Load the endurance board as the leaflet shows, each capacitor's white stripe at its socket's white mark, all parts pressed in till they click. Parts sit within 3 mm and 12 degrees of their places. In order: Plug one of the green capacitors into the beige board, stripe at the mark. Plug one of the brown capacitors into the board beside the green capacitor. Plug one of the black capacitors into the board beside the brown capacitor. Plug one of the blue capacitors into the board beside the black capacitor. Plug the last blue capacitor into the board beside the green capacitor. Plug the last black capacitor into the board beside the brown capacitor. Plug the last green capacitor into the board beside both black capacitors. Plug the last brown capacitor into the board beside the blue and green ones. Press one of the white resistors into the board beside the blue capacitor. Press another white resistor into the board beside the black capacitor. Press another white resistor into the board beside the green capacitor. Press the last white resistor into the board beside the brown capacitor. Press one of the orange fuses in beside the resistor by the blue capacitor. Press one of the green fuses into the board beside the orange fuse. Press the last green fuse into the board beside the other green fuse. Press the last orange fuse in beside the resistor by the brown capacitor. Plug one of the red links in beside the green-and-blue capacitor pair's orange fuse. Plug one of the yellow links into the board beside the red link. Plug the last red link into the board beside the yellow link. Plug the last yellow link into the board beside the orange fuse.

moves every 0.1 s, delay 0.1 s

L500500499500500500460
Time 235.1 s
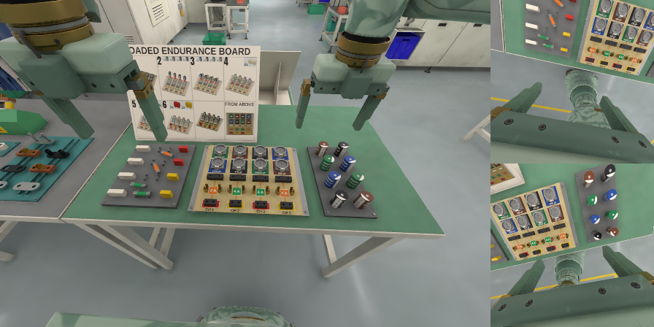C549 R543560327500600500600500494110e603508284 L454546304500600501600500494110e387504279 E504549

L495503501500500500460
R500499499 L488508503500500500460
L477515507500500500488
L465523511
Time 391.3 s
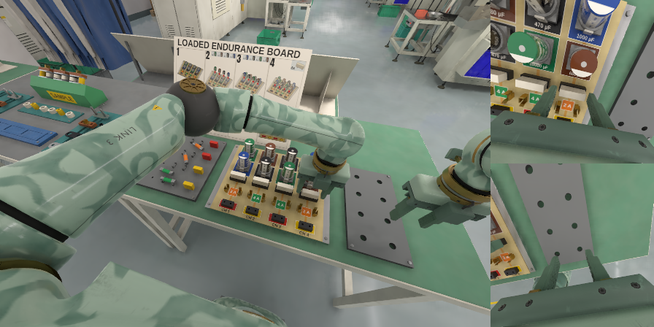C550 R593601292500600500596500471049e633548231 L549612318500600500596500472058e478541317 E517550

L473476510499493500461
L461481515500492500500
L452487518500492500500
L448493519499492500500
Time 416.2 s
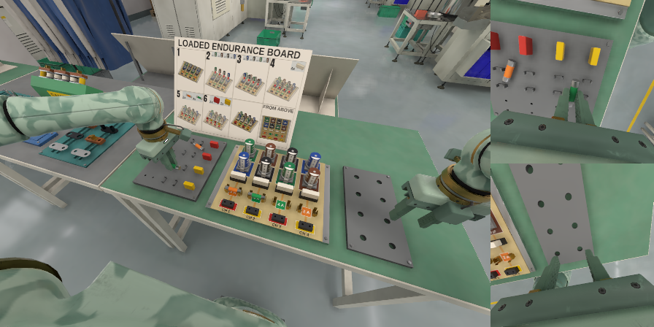C550 R593601293500600500596500471049e633549231 L449609339502600501463501407013e387542302 E517550

L553497482
L554498482499499498500
L554499482499499498500
L554499482499498498500e539498525
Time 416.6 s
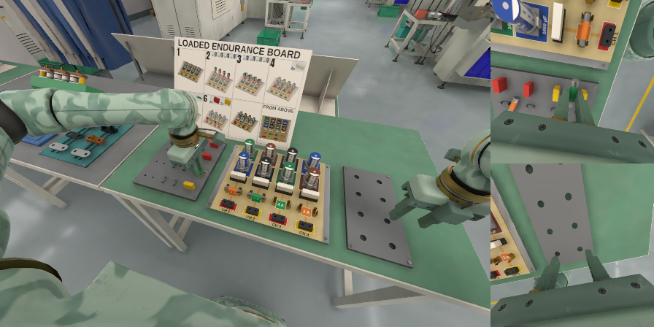C550 R593601293500600500596500471049e633548231 L472608332504600499465501406013e401544313 E517550

L553500482
L553499482500499498500
L554499482500498498500
L554499482499498498500
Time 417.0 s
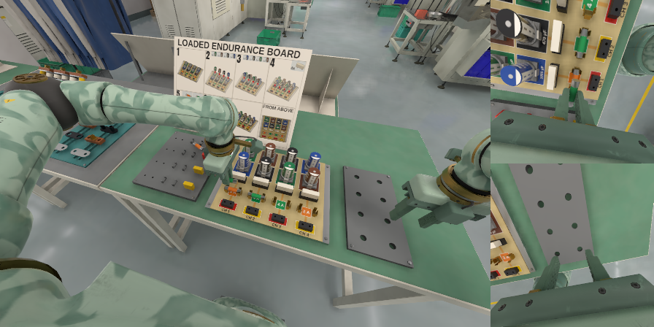C550 R593601292500600500596500471049e633548231 L495608324505600499467501406013e420543322 E517550

L554500482499499498500
L553501483500499497500
L552504483
L549507484500499498500
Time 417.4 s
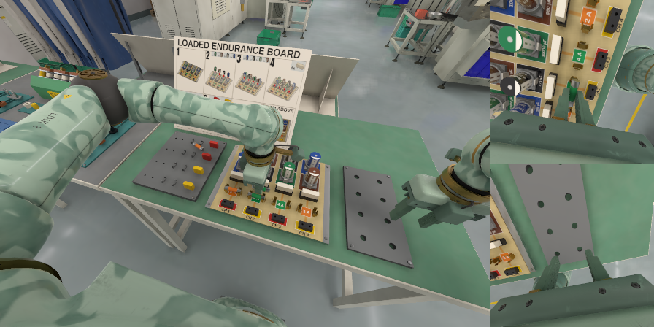C550 R593601292500600500596500471049e633548231 L517609316507600498469500405013e442544325 E517550

L535510488499498498500
L519511493
L507509498500499498500
L502506500
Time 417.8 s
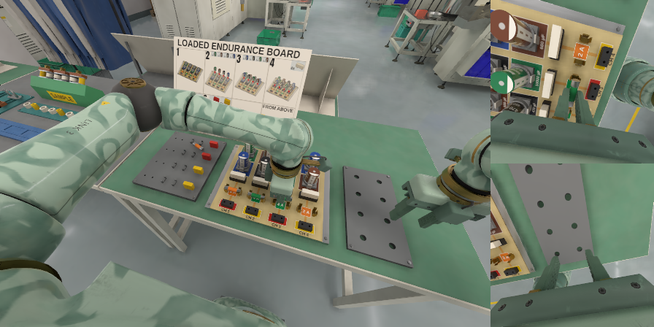C550 R593601292500600500596500471049e633548231 L528613313509600497471500404013e452547324 E517550

hold
hold
L499500499
hold
hold
